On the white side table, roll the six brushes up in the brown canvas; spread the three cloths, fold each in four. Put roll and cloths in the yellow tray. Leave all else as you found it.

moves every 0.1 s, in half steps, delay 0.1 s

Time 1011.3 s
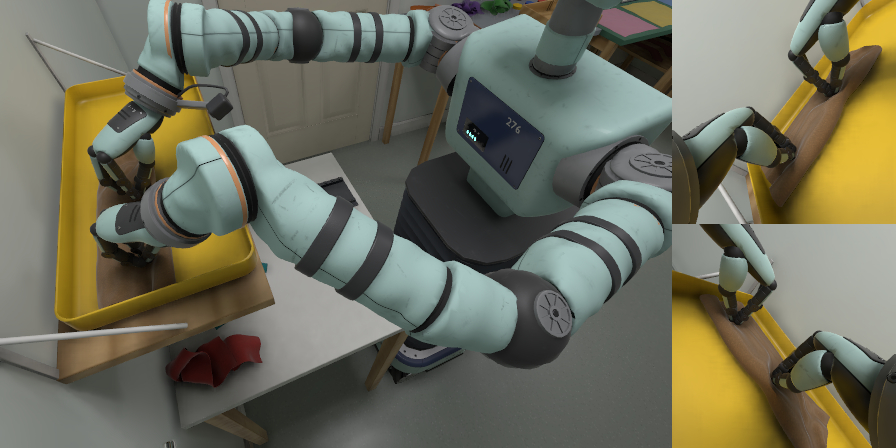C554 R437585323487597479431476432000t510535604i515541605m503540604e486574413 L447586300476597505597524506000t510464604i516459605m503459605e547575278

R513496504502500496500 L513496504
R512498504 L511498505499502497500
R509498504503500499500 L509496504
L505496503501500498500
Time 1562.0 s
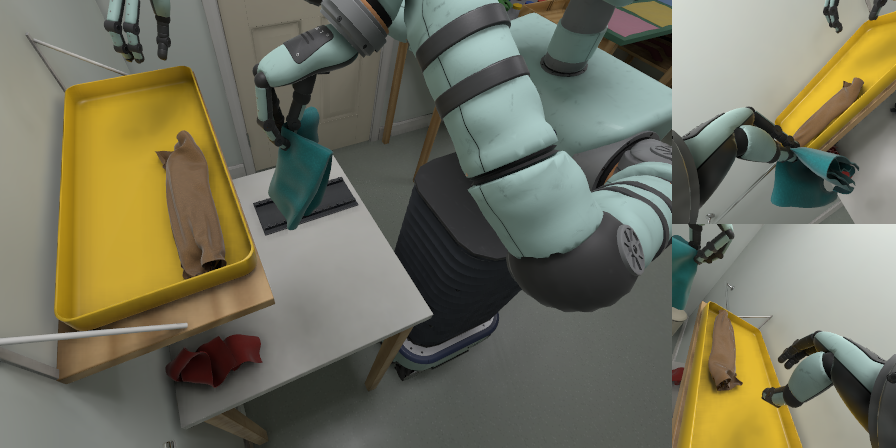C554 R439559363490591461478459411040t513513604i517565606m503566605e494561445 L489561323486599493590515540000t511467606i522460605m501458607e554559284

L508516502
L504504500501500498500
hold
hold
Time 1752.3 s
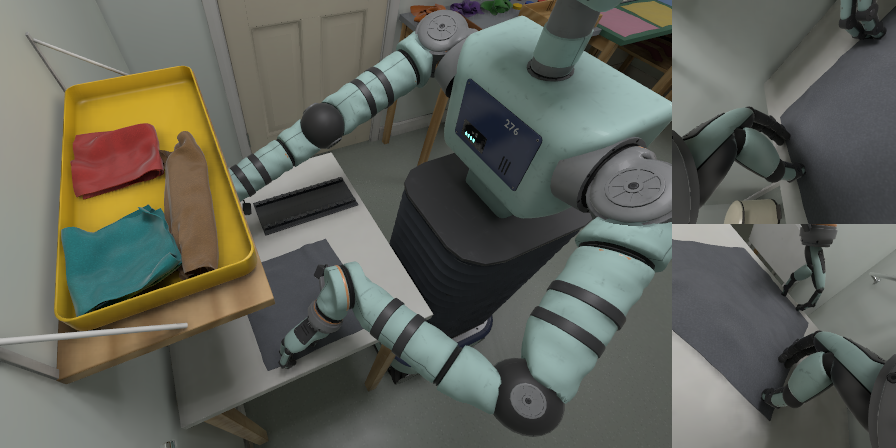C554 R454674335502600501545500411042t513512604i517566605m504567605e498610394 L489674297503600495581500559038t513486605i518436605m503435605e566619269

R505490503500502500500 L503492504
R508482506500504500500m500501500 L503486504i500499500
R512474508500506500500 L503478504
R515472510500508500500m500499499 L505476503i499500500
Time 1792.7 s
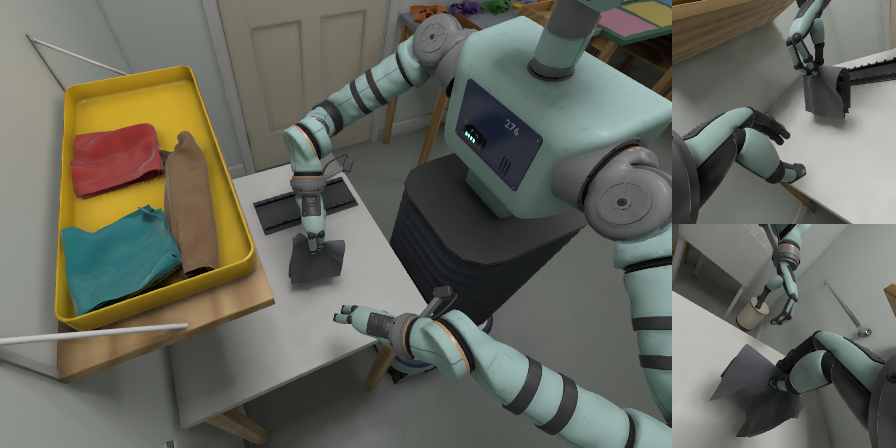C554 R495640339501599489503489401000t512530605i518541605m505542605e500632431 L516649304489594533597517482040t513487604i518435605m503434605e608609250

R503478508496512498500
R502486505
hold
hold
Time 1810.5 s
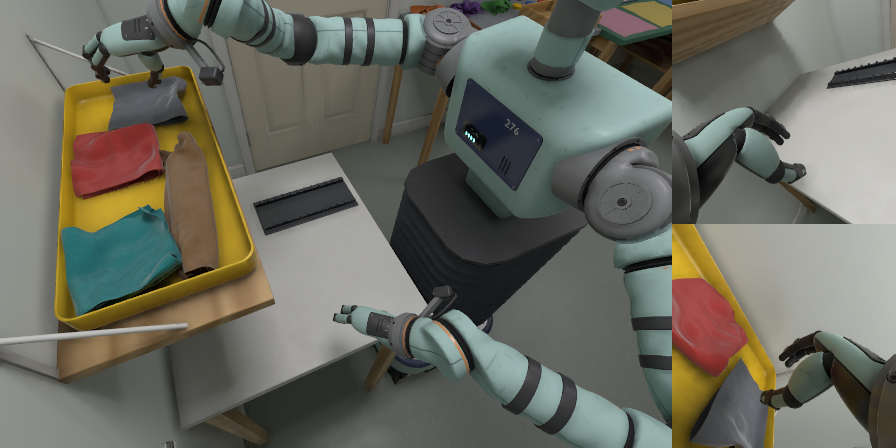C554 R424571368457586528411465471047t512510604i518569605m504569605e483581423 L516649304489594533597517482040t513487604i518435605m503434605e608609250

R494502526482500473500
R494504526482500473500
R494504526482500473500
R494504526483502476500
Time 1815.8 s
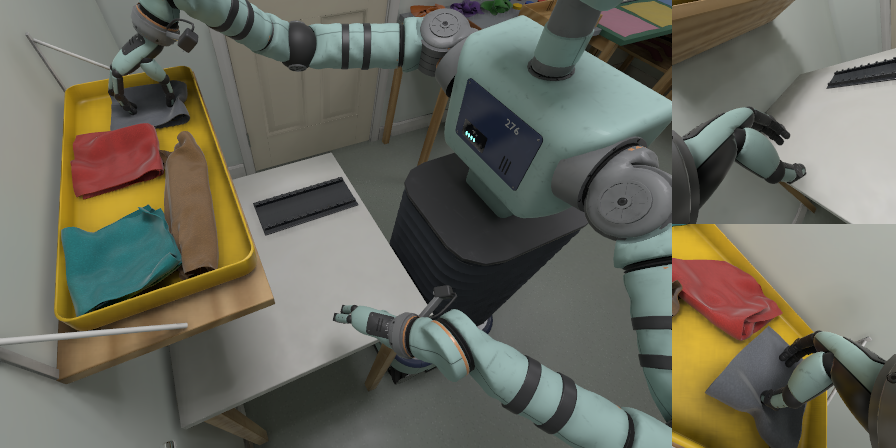C554 R423589377500600500406500467048t513509604i518570605m503570605e483588431 L516649305489594533597517482040t513487604i518435605m503434605e608609250

hold
hold
R502490501
R502482501
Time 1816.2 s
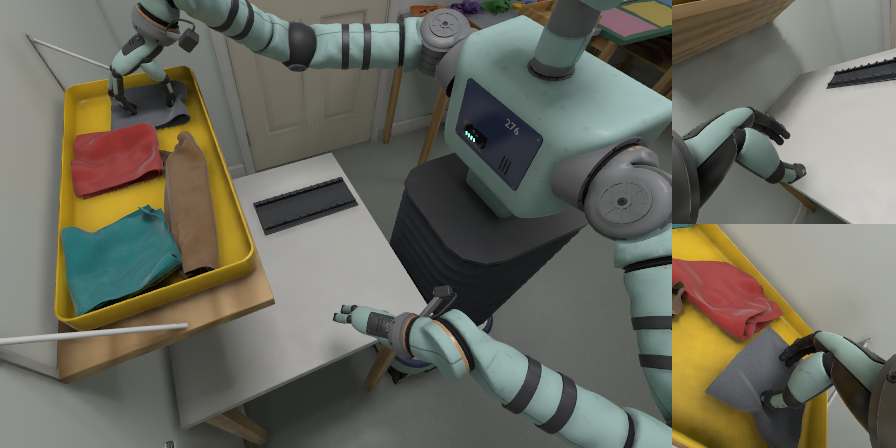C554 R423588376500600500406500466048t513509604i518570605m503570605e483588431 L516649305489594533597517482040t513487604i518435605m503434605e608609250

R504472502t500499500
R504464502t499500500
R504462502
R504462502t500499500
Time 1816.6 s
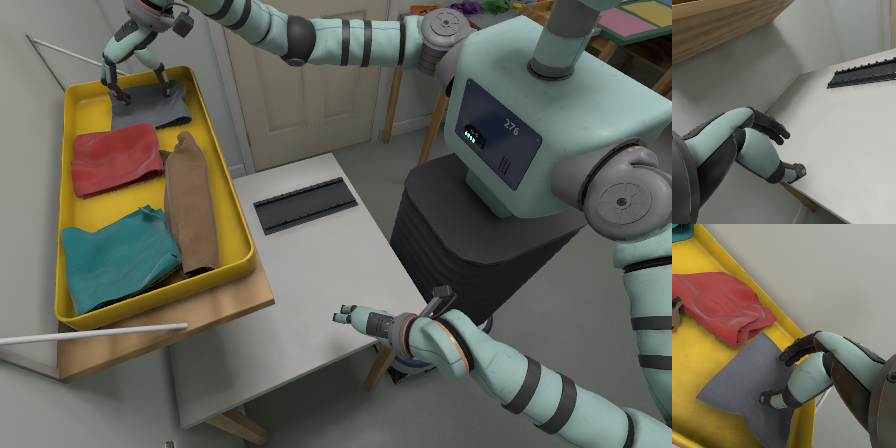C554 R423582376500600500406500465049t513509604i518570605m503570605e483584429 L516649305489594533597517482040t513487604i518435605m503434605e608609250

R504462500499496502500
R506464496496492503500
R512460490495488506500
R515460487496484509500
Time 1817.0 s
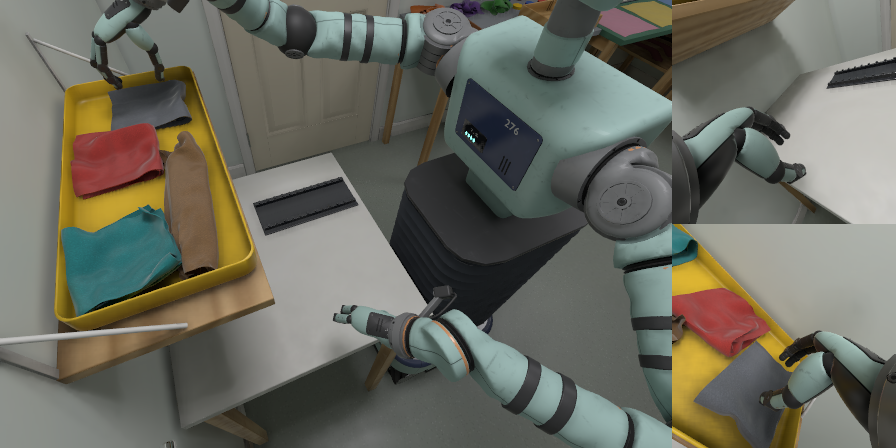C554 R423575375498600498408498461050t513508604i518570605m503570605e483579427 L516649305489594533597517482040t513487604i518435605m503434605e608609250

R517458484493480510500
R519458480492478512500
R519460480492476512500
R519462480492476512500
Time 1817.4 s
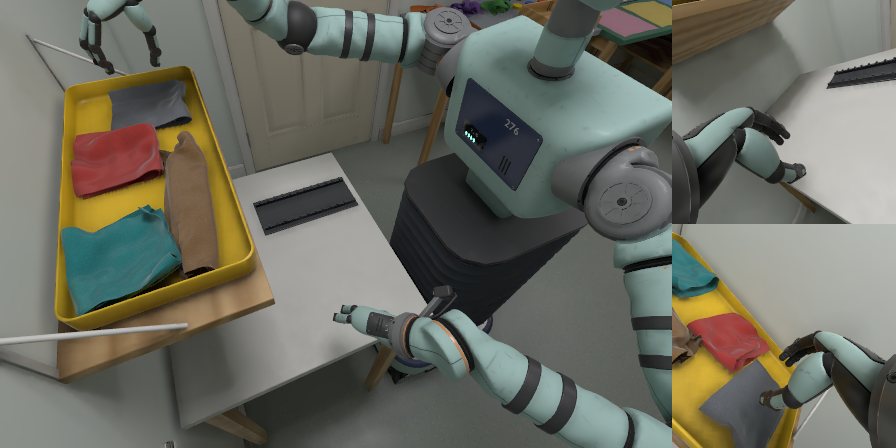C554 R426566371491599493415488448050t513508604i518570605m503570605e483577427 L516649305489594533597517482040t513487604i518435605m503434605e608609250

R518466482492476512500
R515470483492478512500
R514476485494482508500
R512482490495488506500
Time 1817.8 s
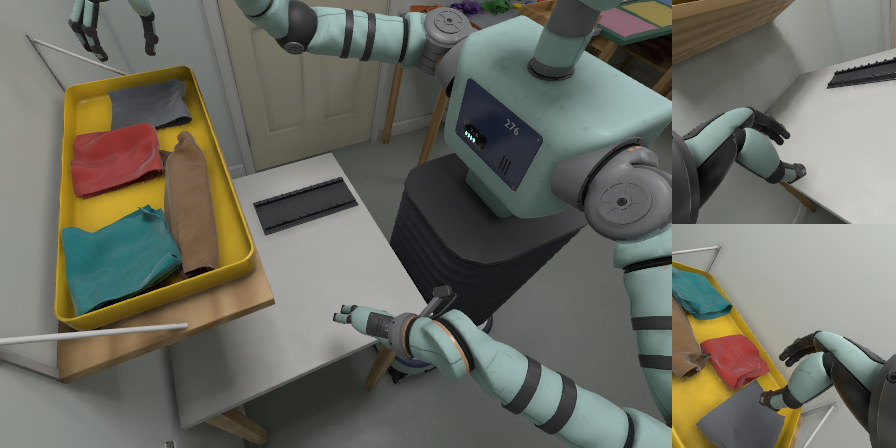C554 R429559366484598485427478435050t513508604i518570605m503570605e483576426 L516649305489594533597517482040t513487604i518435605m503434605e608609250

R506490496496494503500
hold
hold
R515498510497500501500t500498500i500503500m500503500 L504490500t500503500i500497500m500498500
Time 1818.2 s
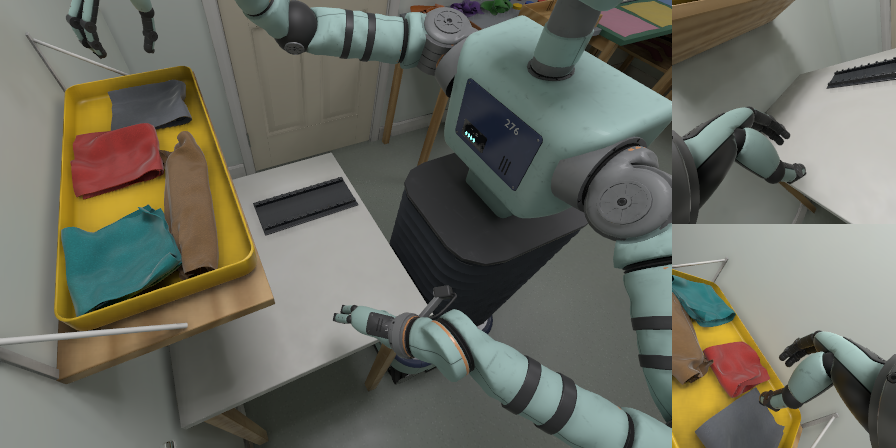C554 R430558365483597483430476432050t513508604i518570605m503570605e483576426 L516649305489594533597517482040t513487604i518435605m503434605e608609250

R530500521496500503500t500492500i500509500m500508500 L508482497499498502500t500508500i500492500m500492500
R540502531495500502500t500490500i500510500m500510500 L512476495498498504500t500512500i500488500m500488500
R547502537493498501500t500492500 L514472494500498504500
R554504540493498501500 L515468492500496504500
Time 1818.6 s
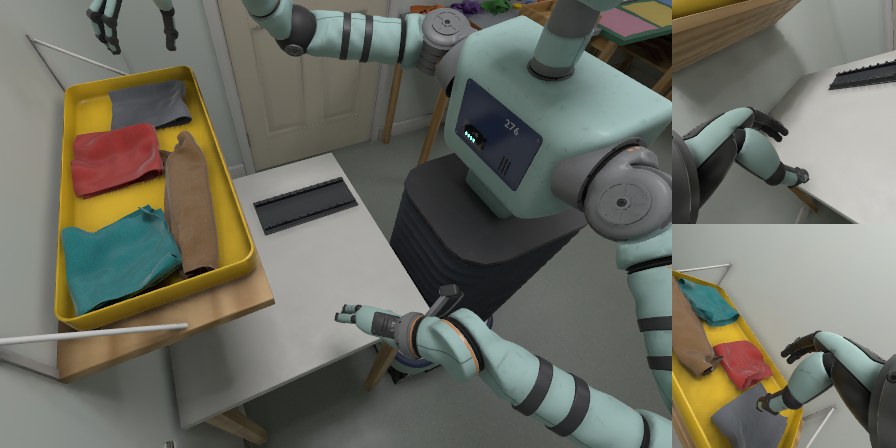C554 R437558369481596479431472433066t513500605i518579605m503578605e483580431 L518645303487594533597519483058t512495604i518425606m503425606e610607250

R557506542493498501500e505532552 L516466490497494505500
R560508546493498501500e509532554 L517464488497494505500
R559510547493498501500e513528560 L520462487499496506500
R559510547493498501500e515524559 L520460487499496506500
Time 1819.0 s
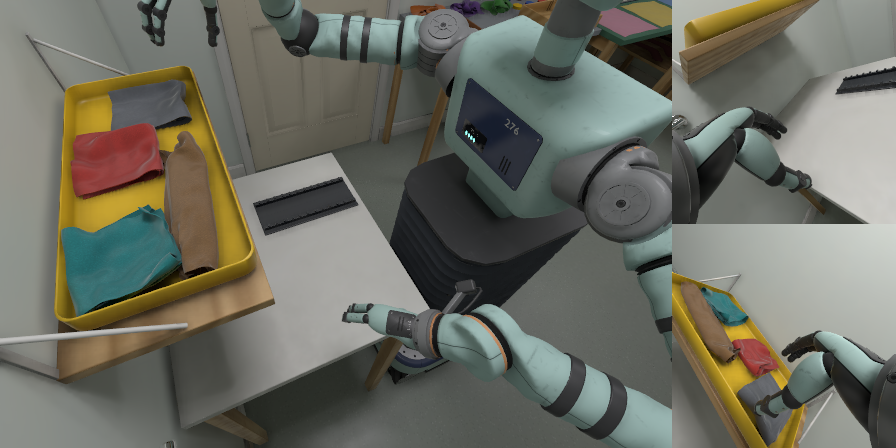C554 R449560378479594473432467434070t513498604i518580605m503581605e484586444 L521638300482593531596523486065t513499604i518422606m503422605e615601248

R556510546494498499500e517524555 L518462487497496505500
R550510543494498499500 L518464487497496505500
R544514538495498497500t500498500i500503500m500503500 L518464487497494505500t500502500i500497500m500498500
R540518536495498497500t500493499i500506500m500508500 L519466485497494505500t500508500i500492500m500492500
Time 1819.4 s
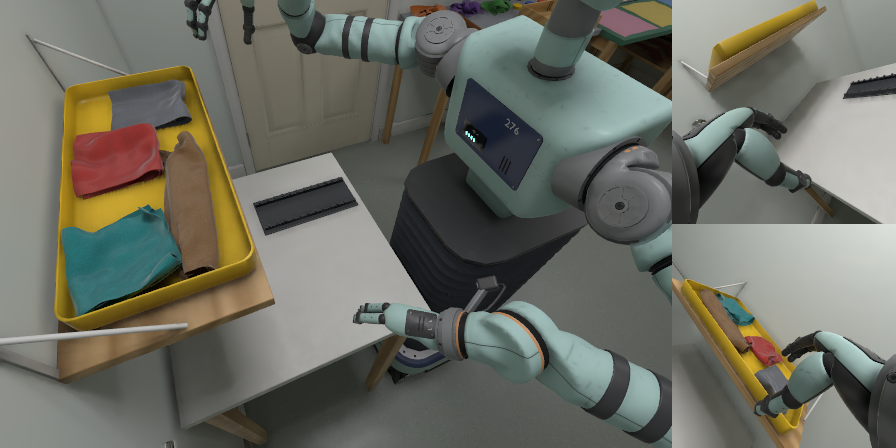C554 R460563387478592468434462436070t513498604i518580605m503581605e488591457 L525630297477593529596527489065t513499604i518422606m503422605e621591248

R536520536496496498500i500506500m500507500 L518466482499496506500t500510500m500490500
R533528537497496496500i500504499e522540531 L520464483499496506500i500494499
R532536538496494496500 L521462481496494507500i500497499
R530542538496494498500 L520462479496494507500
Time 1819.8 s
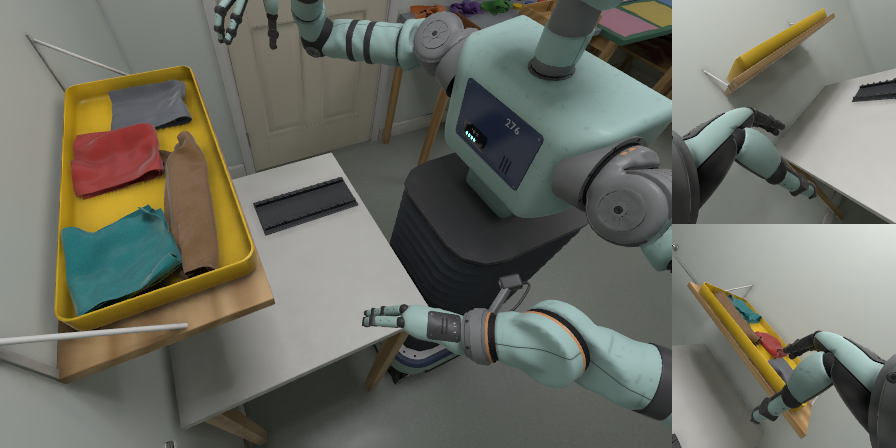C554 R468569395480591464435460435081t513491604i518586605m503588605e493598466 L528623293471592526595531493081t513508604i518414605m503412606e628578250

R530546538496494498500 L521462481496494507500
R528548538496494498500e537564521 L522464482496496507500
R524550537497494496500e537566512 L524464483496496507500
R524548532497494496500e538562508 L523464480496494507500
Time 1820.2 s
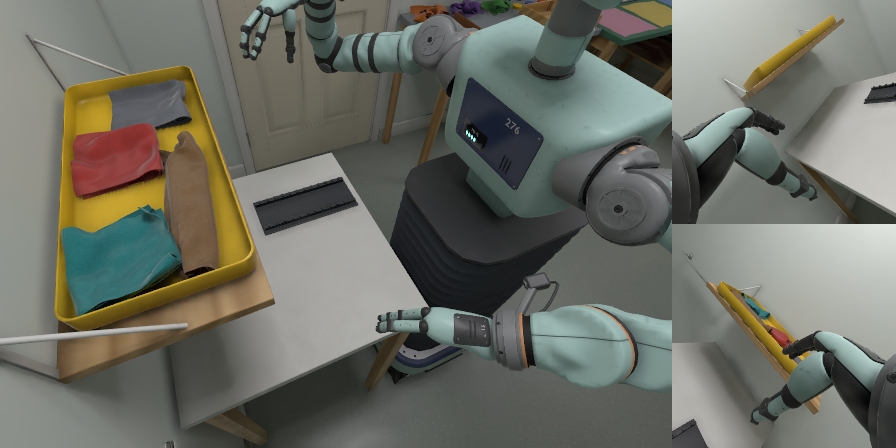C554 R474580403483590460438458434081t513491603i518584606m503588605e501612471 L532615288465591522593536495081t513509603i518414605m503412606e632554258

R524544528498494499500e541558507 L523468480497496505500
R521540524498496499500e538552504 L520474483497496505500
R515536523499496497500e533544501 L516478486497496505500
R511530519 L512482490498498504500
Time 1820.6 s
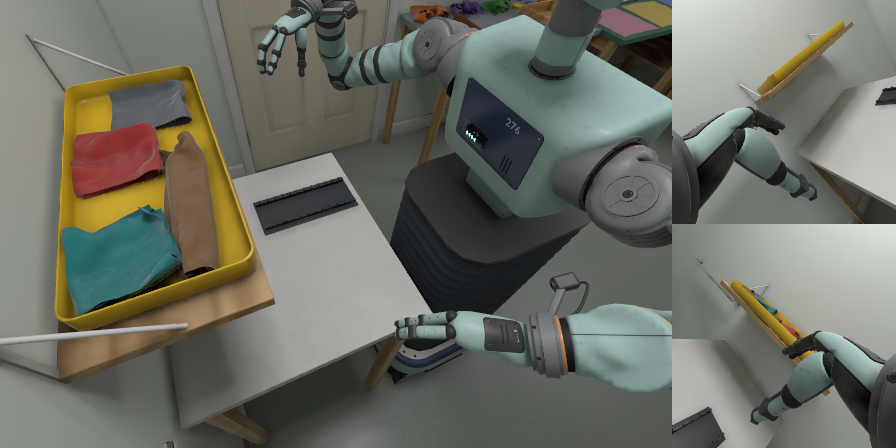C554 R478590408485589457440457433081t513491603i518584606m503588605e510625473 L536608284460590519591541498081t513509603i518414605m503412606e639548265

R507522513500498500500 L508486493498498504500
R505510507500498500500 L504492496
L503496499
hold
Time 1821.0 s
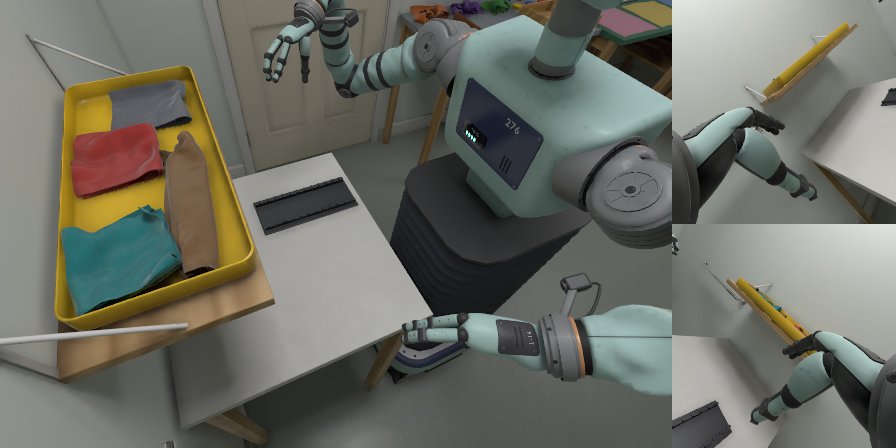C554 R480594411486589456441457432081t513491603i518584606m503588605e515631473 L537606283458589518590543499081t513509603i518413605m503412606e642547267

hold
hold
hold
hold
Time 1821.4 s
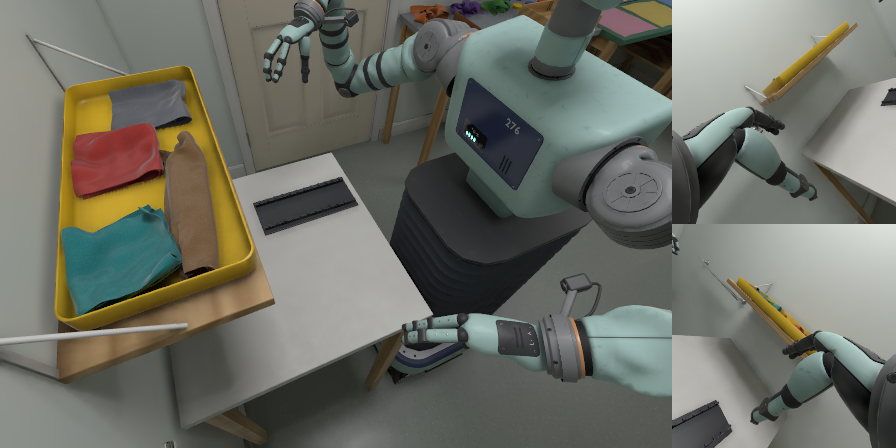C554 R480594411486589457441458431081t513491603i518584606m503588605e515631473 L537606283458589518590543499081t513509603i518413605m503412606e642547267

hold
hold
hold
hold
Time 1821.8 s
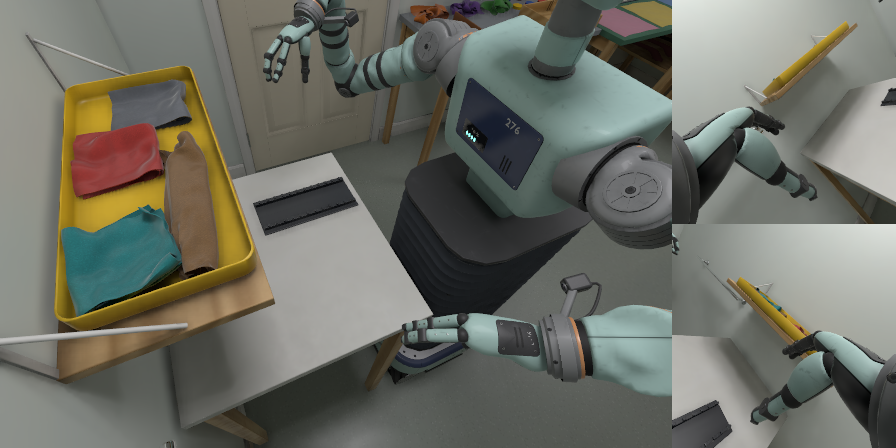C554 R480594411486589457441458431081t513491603i518584606m503588605e515631473 L537606283458589518590543499081t513509603i518413605m503412606e642547267

done
